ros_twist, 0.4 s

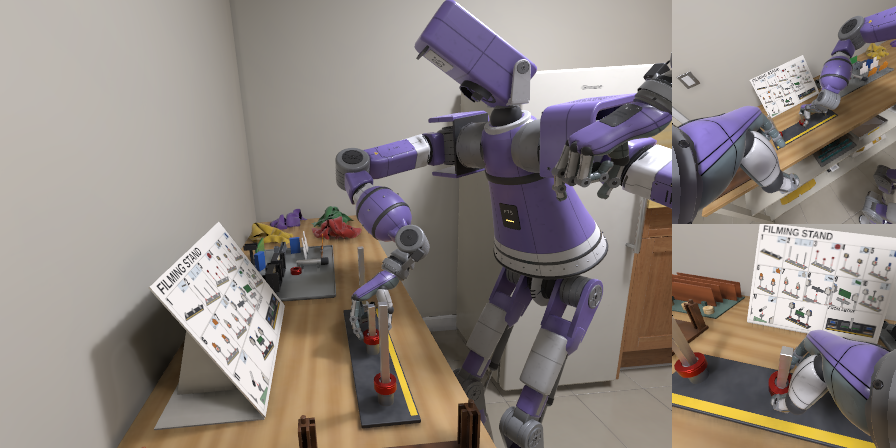R 493 23 852, 22 38 -90, 87 -50 0, 20, tips 14 22 124, 15 69 125, 7 44 66, -10 42 58. L 259 294 1163, -13 -22 -97, -86 50 0, 29, tips 15 -16 124, 15 -78 125, 7 -43 74, -10 -40 66. Base. Camera 858 626 1283, -43 -87 -25, -89 46 -6

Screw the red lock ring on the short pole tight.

right_twist: {linear: {x: -0.003, y: 0.005, z: 0.001}, angular: {x: 0.00, y: 0.02, z: -0.87}}
right_gripper: {position: 0.005}
right_thumb: {thumb_x: 0.000, thumb_y: -0.004, thumb_z: 0.002}
right_index: {index_x: -0.001, index_y: 0.002, index_z: 0.002}
right_middle: {middle_x: 0.000, middle_y: 0.003, middle_z: -0.007}
right_ring: {ring_x: 0.000, ring_y: 0.000, ring_z: 0.000}
left_twist: {linear: {x: 0.000, y: 0.000, z: 0.000}, angular: {x: 0.00, y: 0.00, z: 0.00}}
left_gripper: {position: 0.029}
left_thumb: {thumb_x: 0.000, thumb_y: 0.000, thumb_z: 0.000}
left_index: {index_x: 0.000, index_y: 0.000, index_z: 0.000}
left_middle: {middle_x: 0.000, middle_y: 0.000, middle_z: 0.000}
left_ring: {ring_x: 0.000, ring_y: 0.000, ring_z: 0.000}
cmd_vel: {linear: {x: 0.000, y: 0.000}, angular: {z: 0.000}}
